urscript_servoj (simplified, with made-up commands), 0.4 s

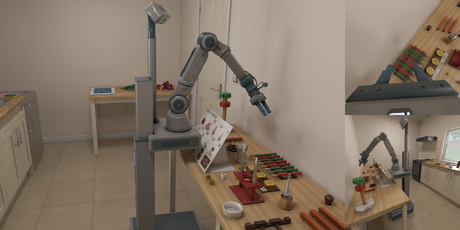R joints 10 18 11 119 -70 34 -74, 572 -111 304, 42 -48 -77, -75 -66 0, 58. Torso joints 608. Base. Camera -287 -1566 760, 19 94 -29, 98 -19 1
servoj([0.1715, 0.3203, 0.1873, 2.0825, -1.2176, 0.5976, -1.2941])
rq_move(121)
set_torso([0.608])
set_base([0.000, 0.000, 0.0000])

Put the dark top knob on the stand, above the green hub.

servoj([0.2741, 0.4798, 0.0505, 2.0008, -1.5380, 0.5003, -1.0636])
set_base([0.000, 0.000, 0.0001])
